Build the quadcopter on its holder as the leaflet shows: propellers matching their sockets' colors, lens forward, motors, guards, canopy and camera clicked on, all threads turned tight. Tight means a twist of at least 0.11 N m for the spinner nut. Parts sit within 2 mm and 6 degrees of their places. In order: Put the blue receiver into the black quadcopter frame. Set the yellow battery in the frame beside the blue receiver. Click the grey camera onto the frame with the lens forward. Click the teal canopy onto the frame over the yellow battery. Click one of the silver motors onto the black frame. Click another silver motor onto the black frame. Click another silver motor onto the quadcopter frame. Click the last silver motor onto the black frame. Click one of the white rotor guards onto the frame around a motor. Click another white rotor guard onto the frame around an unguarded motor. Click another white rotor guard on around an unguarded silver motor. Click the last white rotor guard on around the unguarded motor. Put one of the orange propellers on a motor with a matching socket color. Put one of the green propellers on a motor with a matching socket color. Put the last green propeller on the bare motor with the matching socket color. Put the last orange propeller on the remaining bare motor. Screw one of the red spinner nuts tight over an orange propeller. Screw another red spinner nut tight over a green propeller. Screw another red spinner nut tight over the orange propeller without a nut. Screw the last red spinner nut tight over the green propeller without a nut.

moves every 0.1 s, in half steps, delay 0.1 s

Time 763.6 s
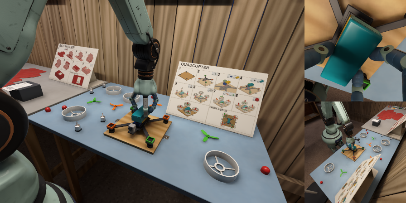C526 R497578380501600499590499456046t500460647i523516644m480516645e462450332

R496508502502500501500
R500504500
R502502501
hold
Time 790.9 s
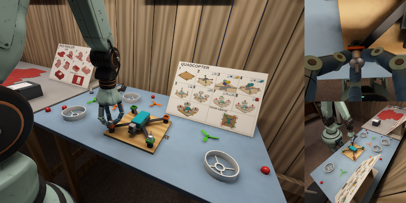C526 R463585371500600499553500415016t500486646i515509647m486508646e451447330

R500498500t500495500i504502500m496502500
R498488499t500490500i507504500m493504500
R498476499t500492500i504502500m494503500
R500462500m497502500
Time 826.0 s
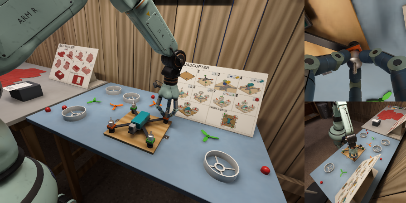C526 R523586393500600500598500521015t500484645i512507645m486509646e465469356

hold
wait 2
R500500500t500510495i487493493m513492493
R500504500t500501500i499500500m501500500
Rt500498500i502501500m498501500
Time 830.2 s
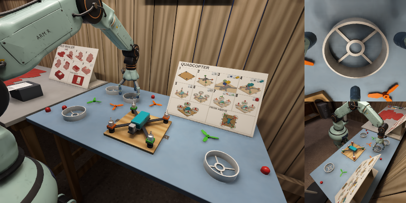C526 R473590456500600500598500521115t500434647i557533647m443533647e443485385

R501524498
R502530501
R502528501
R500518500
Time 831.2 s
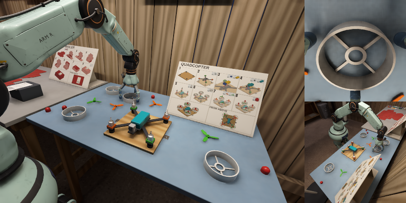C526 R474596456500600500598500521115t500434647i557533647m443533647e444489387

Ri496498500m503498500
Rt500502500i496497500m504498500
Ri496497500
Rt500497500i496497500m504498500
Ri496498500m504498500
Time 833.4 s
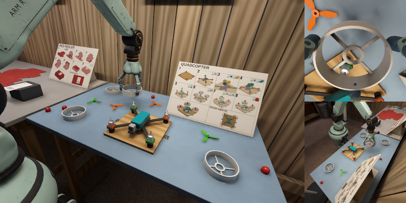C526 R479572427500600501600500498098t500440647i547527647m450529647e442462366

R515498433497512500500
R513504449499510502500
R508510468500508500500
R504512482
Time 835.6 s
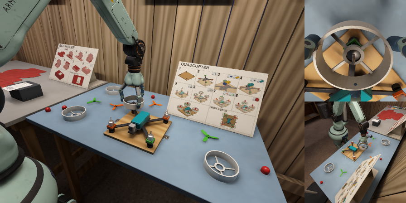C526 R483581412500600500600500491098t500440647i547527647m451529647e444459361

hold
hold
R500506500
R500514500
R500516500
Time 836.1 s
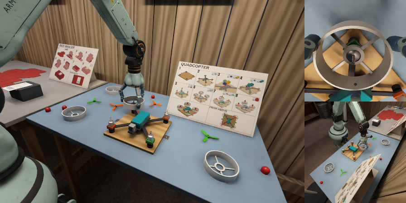C526 R483582412500600500600500491098t500440647i547527647m451529647e444459361

R500512500
R500510500
R500510500
R500514500
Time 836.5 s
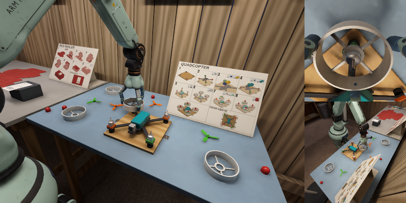C526 R483584412500600500600500491098t500440647i547527647m451529647e445461362

R500518500
R500522500i478489497m522486498
R500524500i479488497m522487498
hold
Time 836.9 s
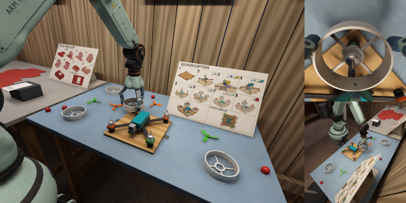C526 R483585412500600500600500491098t500440646i547527646m451529646e445461363

hold
R500518500
R500516500
R500510500
R500502500
R500498500
R500494500
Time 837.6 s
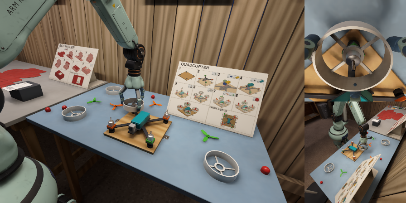C526 R483585412500600500600500491098t500440646i547527646m450529646e445461362

R500494500
R500494500
hold
hold
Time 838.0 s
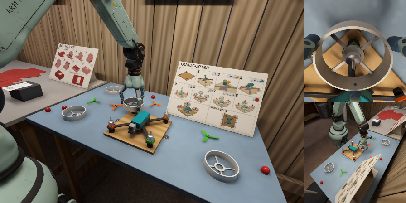C526 R483584412500600500600500491098t500440646i547527646m450529646e445460362

hold
R500502500t500509500i489494500m511493500
R500506500t500501500i500500501m500500501
Rt500498500i502501500m498501500
R498498499t500496500i503502500m497502500
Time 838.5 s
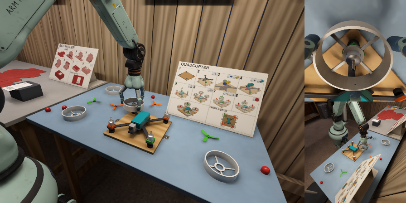C526 R483585412500600500600500491100t500440646i548528647m450530647e445461362

R498484499t500492500i510505500m492504500
R498472503t500494500i510505500
R492464514t500498500i506503500m497502500
R482462529500502500500t500501500
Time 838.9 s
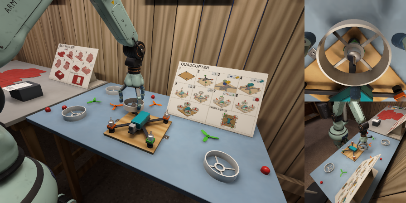C526 R483582412500600500600500491117t500432646i556532647m443533647e444459361

R468472554500508500500i499500500m501499500
R454484574500510500500t500501500
R445492586500512500500
R442498589500512500500
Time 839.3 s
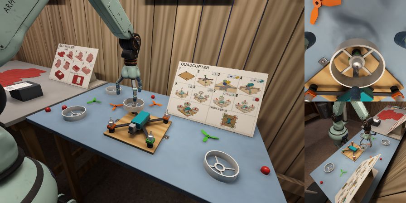C526 R476575423501600500599499486117t500433646i557533647m443533647e440459363

R442504589502512501500
R442506592502512501500
R442508592502514501500
R444510591502514501500
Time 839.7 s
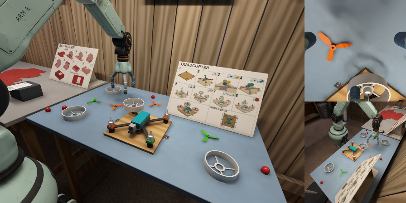C526 R463576443500600499597499477116t500434646i557533647m443533647e436467374

R444512591502512501500
R444514591502512501500
R445520586503512500500
R447524583503512500500
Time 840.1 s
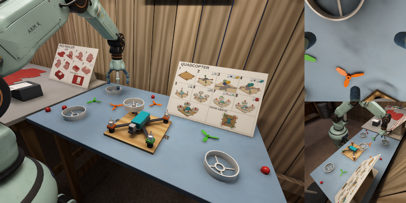C526 R451578463500600499595500467116t500434646i557533647m443533647e432480386

R454530574502510501500
R464534558502508501500
R476536540503506500500
R485532522503506500500
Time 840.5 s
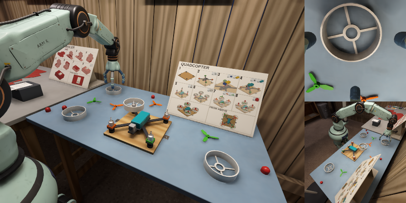C526 R441585479500600499592500460116t500434646i557533647m443533647e427499396

R494520511
R499510504
R500504500500500500500
R501502498
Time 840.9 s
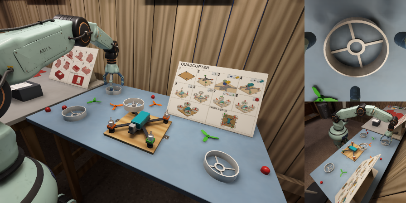C526 R439589482500600500591500458116t500434646i557533647m443533647e426505399

hold
hold
R502512501
R502524501
R502530501
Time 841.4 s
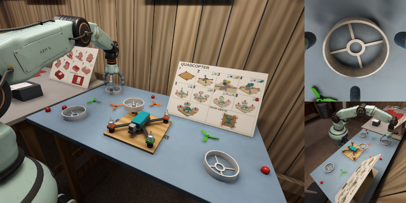C526 R439590482500600500591500458116t500434646i557533647m443533647e426505399

R500528500
R500520500
hold
R500502500
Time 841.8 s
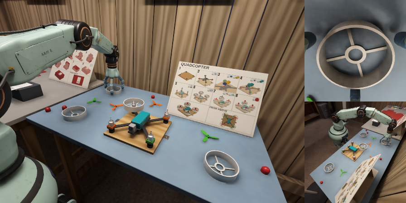C526 R439596482500600500591500458116t500434646i557533647m443533647e427509400

hold
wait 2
Rt500505500i496497500m504498500
hold
Ri496498500
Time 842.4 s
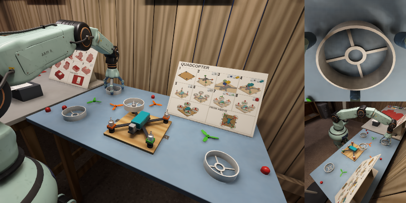C526 R439596482500600500591500458114t500435646i556533647m444533647e427509400

Rt500502500i496498500m504498500
Rt500502500i496498500m504498500
Rt500502500i496497500m504498500
Rt500503500i496497500m504498500
Rt500499500i499500500m500499500
Rt500506501i491495500m508495500
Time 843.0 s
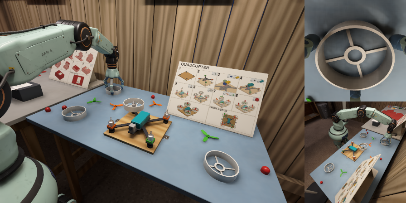C526 R439596482500600500591500458103t500439646i551529646m449529647e427509400

Rt500513500i482490499m517490499
Rt500519500i476487498m524487498
hold
R500492500t500518499
R501478498
R502460491500496500500
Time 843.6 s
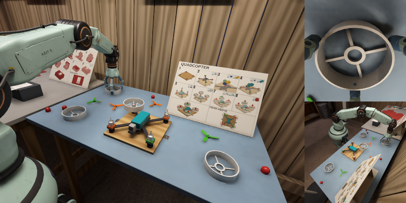C526 R439595482500600500591500458099t500441647i549528647m450528647e427508399

R505442481500492500500
R508432461500488500500t500517499i478486497
R514434434500482500500
R520442414498480499500
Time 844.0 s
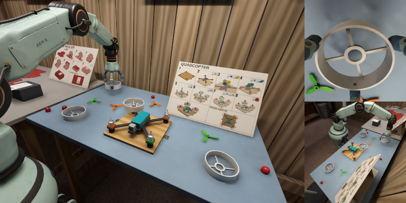C526 R441583476500600501593500464099t500442647i549529647m450528647e427495395

R521458402497480500500
R522470398497478500500
R522478395497478500500
R523484393498480499500
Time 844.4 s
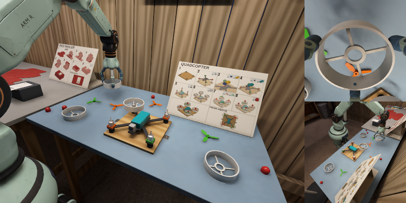C526 R445574455500600501598500480099t500442647i549529647m450528647e429472381

R524490392500480500500
R524494392497478500500
R524496396497478500500i478485497m523489497
R525498395497480500500
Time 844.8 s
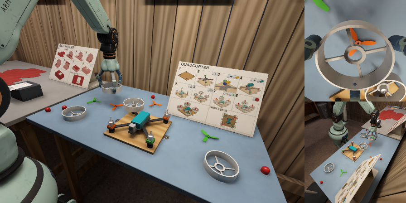C526 R450572431500600501600500496099t500442647i549529647m450528647e430457365

R523500393497480500500
R523500393498480499500
R525500395498480499500
R525502395497480500500
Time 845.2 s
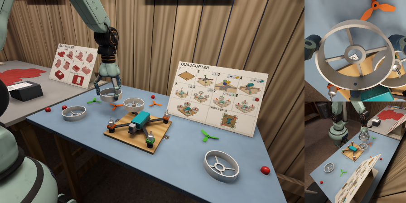C526 R455571407500600501599500511099t500442647i550528647m451528646e429449351

R524502396497480500500
R522502398498480499500
R520504407498482499500
R518506422497484500500
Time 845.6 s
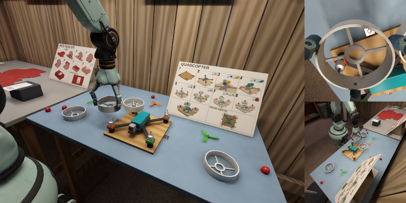C526 R460572384500600501596500527099t500442647i550528647m451528646e427443339

R514506440497488500500
R511506460498492499500
R507506475498494499500
R503504487
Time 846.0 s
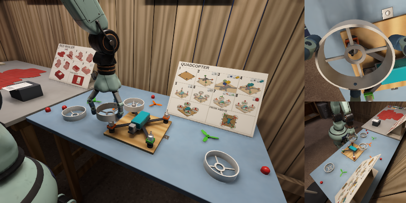C526 R463573373500600501594500535099t500442647i550528647m451528646e426441334

R501504493
hold
R501500498
hold
hold
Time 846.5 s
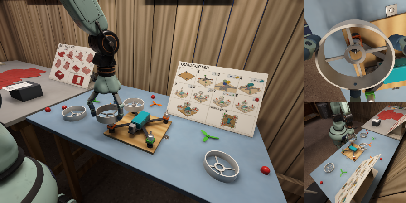C526 R463574371500600500594500535099t500442647i550528647m451528646e426441334

hold
R503514500
R504526501500498503500
R503524500
R502516501
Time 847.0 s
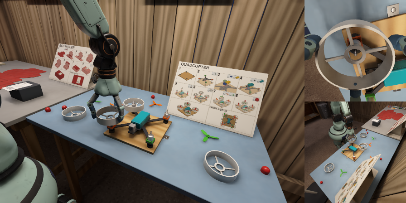C526 R464576371499600500593501536099t500442647i550528647m451528646e428442336

R498512499
R500510500i476487497m522488498
R500508500
R500508500
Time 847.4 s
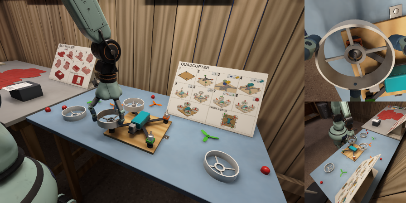C526 R464580371499600500593501536099t500442647i550528647m451528646e430443338

hold
hold
hold
R500506500
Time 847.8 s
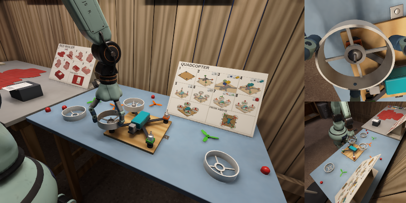C526 R464581371499600500593501536099t500442647i550529647m451528647e431444339

R500514500
R500516500
R500514500
R500510500
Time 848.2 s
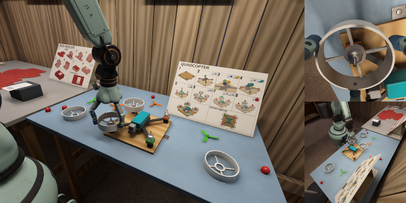C526 R464583371499600500593501536099t500442647i550529647m451528647e432445341

R500508500
R500512500i477485497
R500516500
R500520500i477487498m522488498
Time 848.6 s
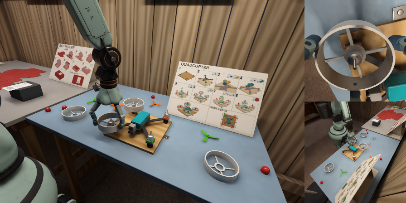C526 R464584371499600500593501536099t500441646i550528646m451528646e433445342

R500522500
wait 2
R499516502
R499514502
R500508500
R500500500
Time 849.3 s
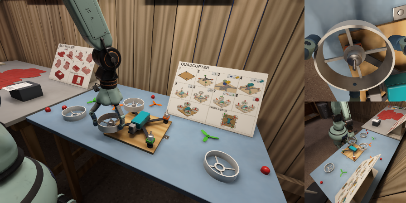C526 R464585371499600501593501536099t500441646i549528646m451527646e434446342

R500496500
R500492500
hold
R500496500
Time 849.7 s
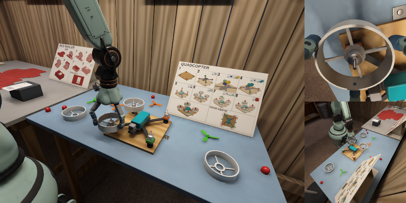C526 R464584371499600500593501536099t500441646i550528646m451528646e433445341

hold
hold
R500500500t500509500i488493500m511494500
R500504500t500501500i500500501m500500501
Rt500498500i502501500m498501500
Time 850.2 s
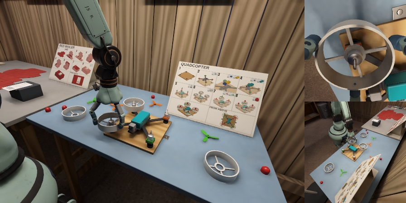C526 R464584371499600500593501536100t500441646i550529647m451528647e433445341

R500498500t500496500i503502500m497502500
R500486500t500492500i507504500m493504500
R497472500t500494500m493504500
R492456501t500497500i503502500m496503500
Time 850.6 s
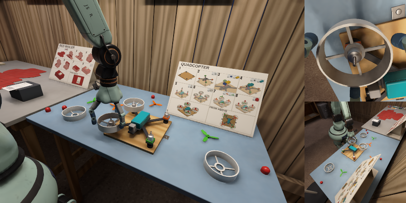C526 R464582371499600500593501536113t500434647i555532647m445531647e432445340

R482448506
R459460513t500501500
R437480522
R419500528
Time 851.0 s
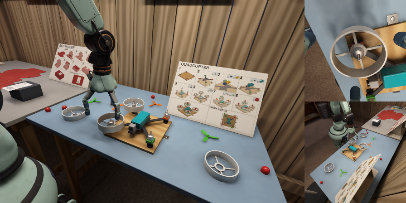C526 R457573373499600500593500536116t500434647i557533647m443533647e425441333

R408514532
R406520538
R408524545
R412524550
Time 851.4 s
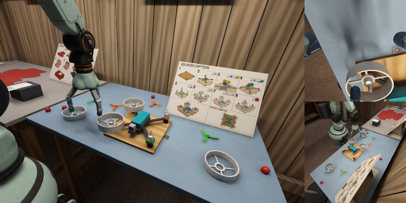C526 R438576381500600500593500536116t500434646i557533647m443533647e421440333

R417524554
R420524559
R427526560
R439528551502500501500
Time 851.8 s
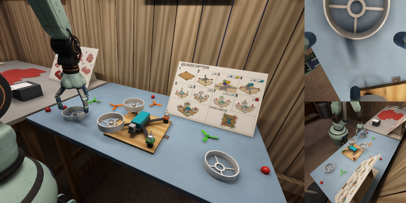C526 R420581393500600499593500536116t500434646i557533647m443533647e420444344

R449530541
R468530528
R482530516
R491522508
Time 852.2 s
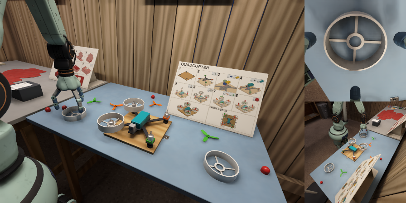C526 R411587401500600500593500536116t500434646i557533647m443533647e417449355

R498510503
hold
hold
hold
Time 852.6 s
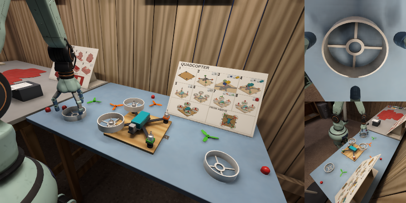C526 R410589402500600500593500536116t500434646i557533647m443533647e416451358

R498512499
R498524499
R500530500
R500526500
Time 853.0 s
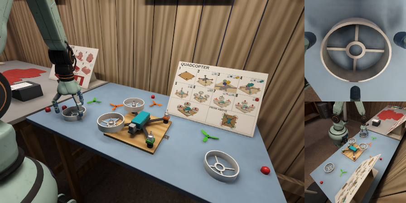C526 R410593401500600500593500536116t500434646i557533647m443533647e416452360

R500518500
hold
R500502500
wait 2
Rt500505500i497498500m503498500
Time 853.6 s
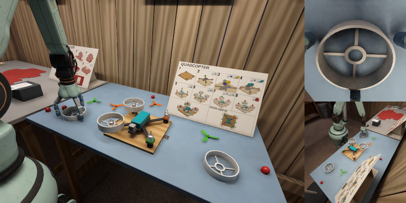C526 R410596402500600500593500536116t500434646i557533647m443533647e416454364

hold
Ri497498500m504498500
Rt500502500i497498500m504498500
Rt500502500i496498500m504498500
Rt500502500m504498500
Rt500503500i496498500m504498500
Rt500503500i500501500m499500500
Rt500502500i496498500m504498500
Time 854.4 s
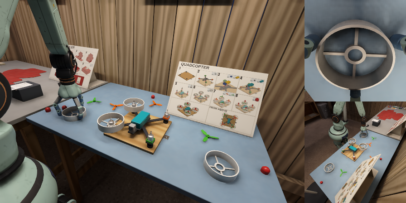C526 R410596402500600500593500536103t500441646i552530647m449530647e416454364

Rt500508501i487493500m513492500
Rt500515500i479487498m522487498
Rt500518499i477486497m524486497
R500498500i478487498
R500486500i478488498m523487498
R501472498
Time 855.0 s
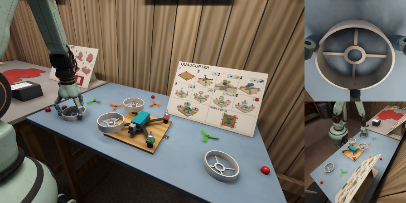C526 R410596402500600500593500536099t500442647i550528647m451528647e416454364

R509452495
R521440489500496500500
R543436478498494499500
R566440465498494499500
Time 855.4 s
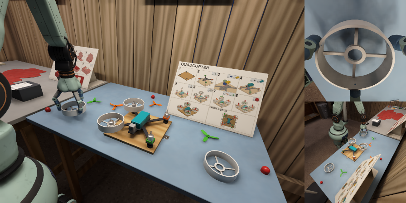C526 R412586400500600501593500537099t500442647i550528647m451528647e417449355

R579452458500494500500
R584464455498492499500
R588474453498492499500
R591482452498492499500
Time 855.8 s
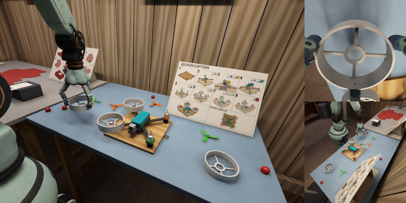C526 R428575392499600501591500542099t500442647i550528647m451528647e421442340

R594488452498492499500
R595492450497492498500
R593496451498492496500
R594498452500492497500
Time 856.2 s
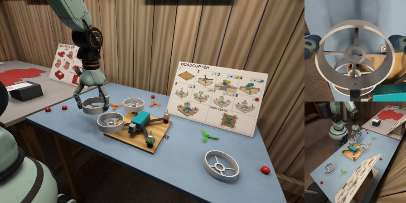C526 R448572381499600500588501548099t500442647i550528647m451528647e422441333

R593500451498492499500
R595500450497492498500
R595500450497492498500
R594502449498492499500
